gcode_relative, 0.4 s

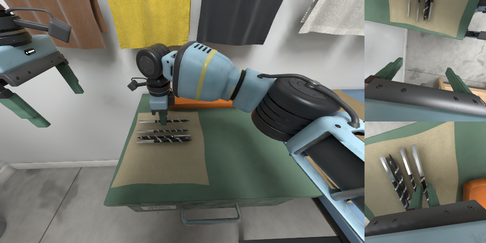R 568 69 835, -1 0 -100, 100 3 -1, 15. L 470 278 985, 1 0 -100, -100 0 -1, 110. Base. Head 0 45. Camera 242 0 1153, 71 0 -71, 0 -100 0

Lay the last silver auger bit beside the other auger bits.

T1 G91 G1 X0.2 Y0.2 Z-13.1 A0.0 B0.0 C0.0 S0.0
